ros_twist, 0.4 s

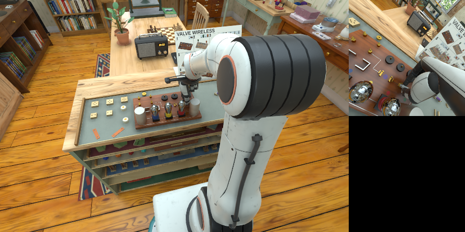R 599 -60 54, -17 -6 -98, 98 -5 -17, 0, tips 20 52 176, 23 80 178, 9 64 89, -14 61 79, -31 60 72. Base. Camera 16 139 673, 62 -14 -77, -23 -97 0

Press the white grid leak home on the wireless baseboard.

twist: {linear: {x: -0.002, y: -0.012, z: 0.031}, angular: {x: 0.00, y: 0.00, z: 0.00}}
gripper: {position: 0.003}
thumb: {thumb_x: 0.000, thumb_y: -0.009, thumb_z: 0.002}
index: {index_x: -0.001, index_y: 0.009, index_z: -0.003}
middle: {middle_x: 0.000, middle_y: 0.000, middle_z: 0.000}
ring: {ring_x: 0.000, ring_y: 0.000, ring_z: 0.000}
little: {little_x: 0.000, little_y: 0.000, little_z: 0.000}
cmd_vel: {linear: {x: 0.000, y: 0.000}, angular: {z: 0.000}}
